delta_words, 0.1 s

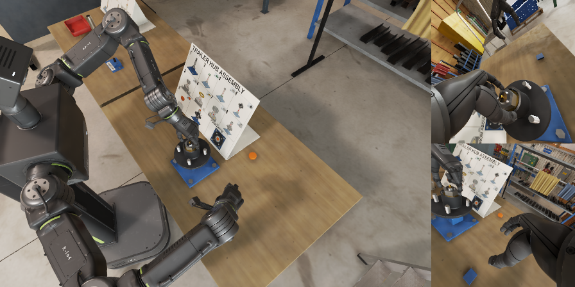R -7 754 277, -27 94 22, 63 0 78, 55, tips 13 6 105, 20 73 105, 6 73 105, -8 34 55, -18 33 50. L -122 769 491, 0 100 0, -88 0 48, 35, tips 12 -8 104, 13 -73 105, 6 -37 62, -8 -34 56, -18 -33 50. Base. Camera 936, -3 84 54, 100 3 0

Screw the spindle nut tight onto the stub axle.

R right 1 away 1 tipaway 0 close 1t500500500i500500500m500500500r500500500l500500499 L right 4 tipaway 0 close 1t500499500i500502500m500501499r500500500l500500499 B500500500
